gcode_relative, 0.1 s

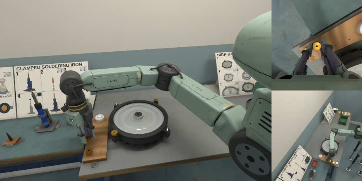R 490 484 64, 0 0 -100, 86 -51 0, 24. Base. Camera 51 324 493, 88 -11 -47, -14 -99 -4

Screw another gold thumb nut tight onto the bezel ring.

G91 G1 X-0.4 Y-1.9 Z13.3 A0.1 B0.1 C6.7 S13.8
